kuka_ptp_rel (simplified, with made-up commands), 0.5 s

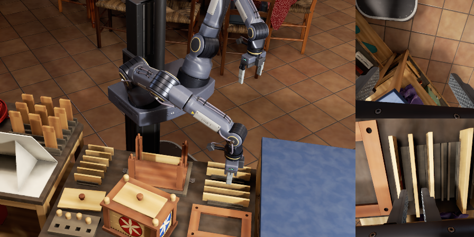R joints 6 64 23 60 -45 67 -15, 622 -152 109, 0 0 -100, -66 75 0, 21. L joints -6 0 -1 120 -22 63 16, 332 240 282, 0 0 -100, 0 100 0, 110. Torso joints 477. Base. Camera 1396 -1118 1350, -59 52 -62, 63 77 4

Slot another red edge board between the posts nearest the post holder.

R: PTP_REL {A1 0.90, A2 4.65, A3 -2.01, A4 -0.12, A5 -1.25, A6 -5.06, A7 0.52}
